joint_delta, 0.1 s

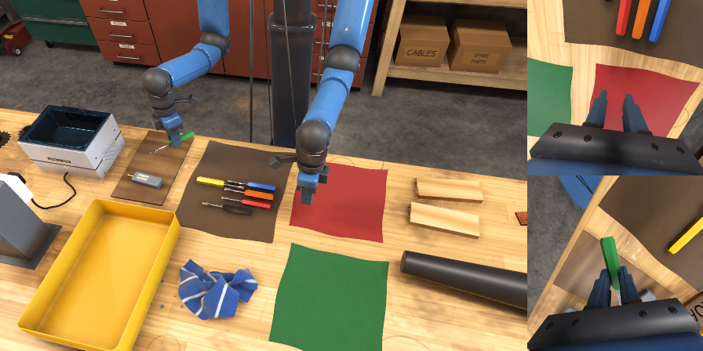R joints 15 1 108 0 -109 32, 421 -307 964, 0 0 -100, 73 68 0, 20. L joints -10 26 75 0 -101 95, 583 122 971, 0 0 -100, -100 10 0, 30. Torso joints 817. Camera 1181 131 1799, -61 -13 -78, -16 99 -4

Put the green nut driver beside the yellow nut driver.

R477511488500501434480
